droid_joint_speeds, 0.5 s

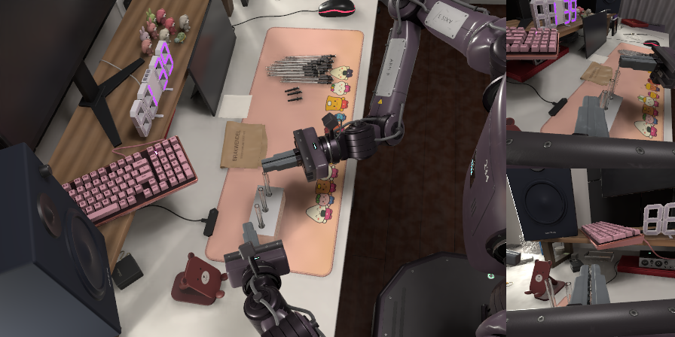R joints 75 52 -124 123 59 -31 52, 532 -70 927, 90 43 0, 43 -90 0, 2. L joints 97 68 -115 114 -5 17 -102, 537 92 935, 41 -85 -34, -90 -43 0, 0. Torso joints 621. Base. Camera 309 517 1837, 23 -52 -82, -97 -22 -13

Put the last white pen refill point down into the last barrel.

[-0.14, 0.00, 0.10, -0.06, -0.01, 0.06, -0.03, 0.87, 0.00, 0.00, 0.00, 0.00, 0.00, 0.00, 0.00, 1.00, -0.002, 0.000, 0.000, 0.000]
